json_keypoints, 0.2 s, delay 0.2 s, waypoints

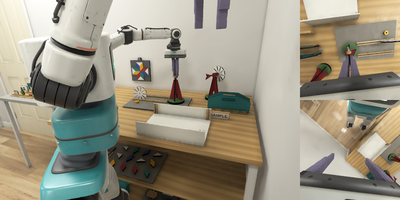R 431 -88 1302, 0 0 -100, 0 100 0, 128. L 518 527 993, 0 0 -100, -85 52 0, 5. Base. Camera 164 -631 1311, 14 92 -37, 98 -17 -7
{"right": {"points": [431.4, -87.7, 1421.7, 431.5, -161.6, 1301.7, 431.4, -13.6, 1301.7]}, "left": {"points": [518.6, 527.4, 1113.0, 507.5, 533.7, 993.0, 529.0, 520.5, 992.9]}, "base": [0.0, 0.0, 0.000]}

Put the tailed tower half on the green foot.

{"right": {"points": [432.0, -88.7, 1421.8, 432.0, -162.7, 1301.8, 431.9, -14.7, 1301.9]}, "left": {"points": [518.5, 527.4, 1101.0, 509.7, 532.3, 981.0, 526.9, 521.8, 981.0]}, "base": [0.0, -0.1, 0.000]}
